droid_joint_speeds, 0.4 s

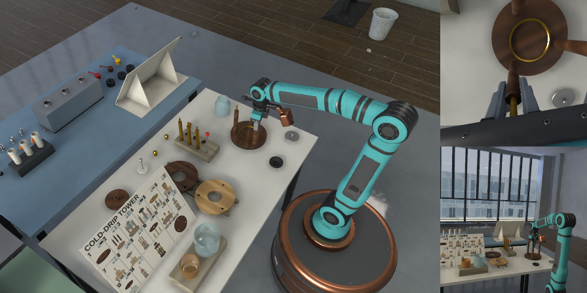R joints 4 -8 118 0 70 163, 556 -37 145, 0 0 -100, 22 -98 0, 21. Base. Camera 39 1045 1340, 37 -55 -75, -82 -58 2

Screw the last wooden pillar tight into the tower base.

[0.00, 0.00, 0.00, 0.00, 0.00, -1.24, 0.67, 0.000, 0.000, 0.000]
